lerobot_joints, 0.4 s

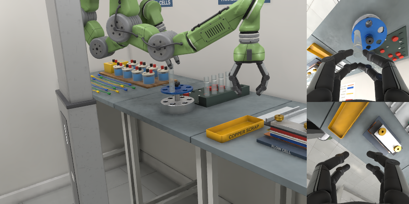R joints 52 -9 63 64 105 164 91, 338 -527 205, 0 0 -100, 79 -61 0, 42, tips 19 -28 146, 18 29 146, -18 29 147, -18 -29 147. L joints -51 -37 59 106 118 140 57, 321 -43 226, 31 -16 -94, 45 90 0, 18, tips 18 17 146, 18 -17 146, -18 -6 142, -18 6 142. Torso joints 845. Base. Camera -345 -1391 508, 36 89 -29, 91 -40 -8
{"right_j1.pos": 51.9, "right_j2.pos": -9.0, "right_j3.pos": 63.4, "right_j4.pos": 63.6, "right_j5.pos": 105.5, "right_j6.pos": 164.1, "right_j7.pos": 91.1, "right_grip.pos": 33, "right_thumb_x.pos": 18.9, "right_thumb_y.pos": -28.4, "right_thumb_z.pos": 146.2, "right_index_x.pos": 18.4, "right_index_y.pos": 29.5, "right_index_z.pos": 146.4, "right_middle_x.pos": -18.4, "right_middle_y.pos": 29.4, "right_middle_z.pos": 146.8, "right_ring_x.pos": -18.4, "right_ring_y.pos": -29.3, "right_ring_z.pos": 146.6, "left_j1.pos": -50.9, "left_j2.pos": -37.2, "left_j3.pos": 58.6, "left_j4.pos": 106.2, "left_j5.pos": 117.7, "left_j6.pos": 139.8, "left_j7.pos": 56.6, "left_grip.pos": 15, "left_thumb_x.pos": 18.5, "left_thumb_y.pos": 17.0, "left_thumb_z.pos": 146.3, "left_index_x.pos": 18.4, "left_index_y.pos": -17.4, "left_index_z.pos": 145.6, "left_middle_x.pos": -18.4, "left_middle_y.pos": -6.4, "left_middle_z.pos": 142.2, "left_ring_x.pos": -18.4, "left_ring_y.pos": 6.4, "left_ring_z.pos": 142.2, "t1.pos": 845.0, "forward.pos": 0.0, "left.pos": 0.0, "turn_left.pos": 0.0}

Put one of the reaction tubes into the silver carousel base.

{"right_j1.pos": 51.9, "right_j2.pos": -9.0, "right_j3.pos": 63.4, "right_j4.pos": 63.6, "right_j5.pos": 105.5, "right_j6.pos": 164.1, "right_j7.pos": 91.1, "right_grip.pos": 33, "right_thumb_x.pos": 18.9, "right_thumb_y.pos": -27.7, "right_thumb_z.pos": 146.1, "right_index_x.pos": 18.4, "right_index_y.pos": 29.5, "right_index_z.pos": 146.6, "right_middle_x.pos": -18.4, "right_middle_y.pos": 29.7, "right_middle_z.pos": 147.0, "right_ring_x.pos": -18.4, "right_ring_y.pos": -29.0, "right_ring_z.pos": 146.5, "left_j1.pos": -51.9, "left_j2.pos": -35.7, "left_j3.pos": 54.4, "left_j4.pos": 106.6, "left_j5.pos": 119.3, "left_j6.pos": 136.4, "left_j7.pos": 59.8, "left_grip.pos": 3, "left_thumb_x.pos": 18.4, "left_thumb_y.pos": 6.5, "left_thumb_z.pos": 142.3, "left_index_x.pos": 18.4, "left_index_y.pos": -1.1, "left_index_z.pos": 139.1, "left_middle_x.pos": -18.4, "left_middle_y.pos": -2.5, "left_middle_z.pos": 140.7, "left_ring_x.pos": -18.4, "left_ring_y.pos": 2.5, "left_ring_z.pos": 140.7, "t1.pos": 845.0, "forward.pos": 0.1, "left.pos": -0.2, "turn_left.pos": 0.0}
